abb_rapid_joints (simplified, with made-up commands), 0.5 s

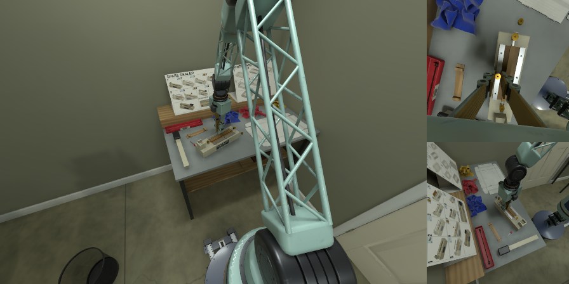R joints 12 44 104 0 31 63, 786 -156 107, 0 0 -100, -96 -27 0, 18. Torso joints 161. Camera 55 180 792, 65 -26 -71, -37 -93 0
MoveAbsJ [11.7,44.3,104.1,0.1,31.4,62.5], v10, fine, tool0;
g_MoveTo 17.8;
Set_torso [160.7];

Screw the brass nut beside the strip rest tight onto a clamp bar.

MoveAbsJ [11.7,44.6,104.2,0.0,31.0,62.6], v10, fine, tool0;
g_MoveTo 28.1;
